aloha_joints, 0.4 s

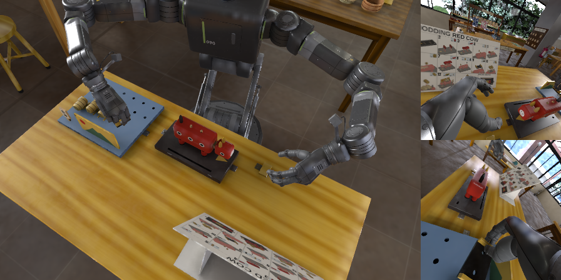R joints 108 63 -94 101 111 -59 -28, 509 -236 88, 0 0 -100, 48 88 0, 1, tips 16 38 124, 23 54 125, 7 53 125, -10 42 57, -22 41 52. L joints 84 66 -64 77 130 -63 8, 566 303 156, -18 -77 -61, -98 22 1, 58, tips 15 -10 124, 24 -83 125, 6 -83 125, -10 -40 66, -22 -39 60. Torso joints 187. Base. Camera 1017 228 900, -53 -15 -83, -29 96 1
[1.467, 1.148, -1.118, 1.349, 2.272, -1.095, 0.133, 0.61, 0.015, -0.010, 0.124, 0.024, -0.083, 0.125, 0.006, -0.083, 0.125, -0.010, -0.040, 0.066, -0.022, -0.039, 0.060, 1.880, 1.099, -1.641, 1.760, 1.937, -1.031, -0.488, 0.01, 0.016, 0.038, 0.124, 0.023, 0.054, 0.125, 0.007, 0.053, 0.125, -0.010, 0.042, 0.057, -0.022, 0.041, 0.052, 0.187, 0.000, 0.000, 0.000]

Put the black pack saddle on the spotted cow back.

[1.466, 1.147, -1.119, 1.347, 2.272, -1.095, 0.132, 0.60, 0.015, -0.011, 0.124, 0.024, -0.083, 0.125, 0.006, -0.083, 0.125, -0.010, -0.040, 0.065, -0.022, -0.039, 0.060, 2.011, 0.979, -1.564, 1.688, 2.038, -1.203, -0.451, 0.00, 0.017, 0.054, 0.118, 0.022, 0.046, 0.122, 0.006, 0.044, 0.121, -0.010, 0.042, 0.057, -0.021, 0.041, 0.052, 0.187, 0.000, 0.000, 0.000]
